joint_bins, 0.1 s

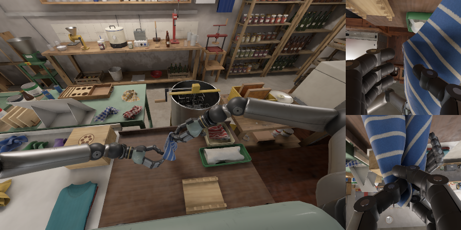R joints 81 59 -96 119 -35 16 -28, 455 -57 279, 0 79 -62, -100 0 0, 0, tips 0 -3 144, 23 -5 143, 0 14 149, -23 -4 143. L joints 69 53 -116 107 -4 31 -43, 400 28 175, -11 -94 -33, 99 -11 -1, 26, tips 0 22 145, 23 -21 146, 0 -21 147, -23 -21 146. Torso joints 851. Base. Camera 135 -9 778, 68 -8 -73, -11 -99 0

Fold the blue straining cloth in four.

128 128 128 128 128 128 128 0 128 128 128 128 128 128 128 128 128 128 128 128 128 127 128 128 128 127 128 52 128 128 128 128 128 128 128 128 128 128 128 128 128 128 128 128
